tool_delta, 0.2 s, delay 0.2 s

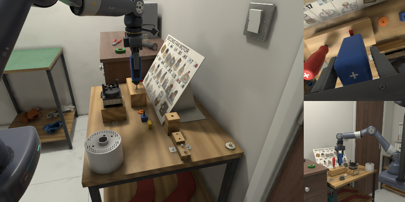R -74 277 809, -1 100 0, 21 1 -98, 56. Base. Camera 468, -1 50 87, 100 1 0

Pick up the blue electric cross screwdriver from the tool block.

R499500528500500500500 B500500500
